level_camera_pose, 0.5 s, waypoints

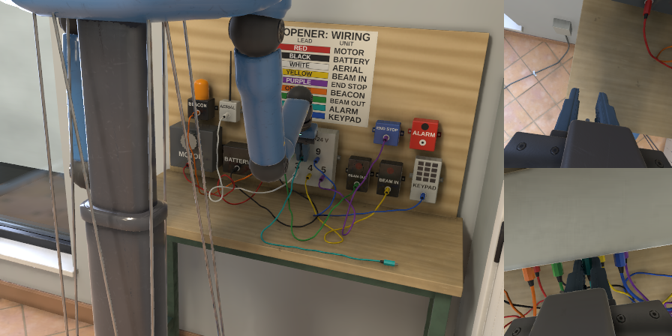R 182 533 1617, 13 93 35, 94 0 -35, 13. L -379 513 1584, 13 92 36, 94 0 -34, 27. Base. Camera 699, 1 34 94, 100 -3 0
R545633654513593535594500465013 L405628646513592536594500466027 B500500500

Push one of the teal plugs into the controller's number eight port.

R547633657514592536594500465000 L406629647513592536594500466027
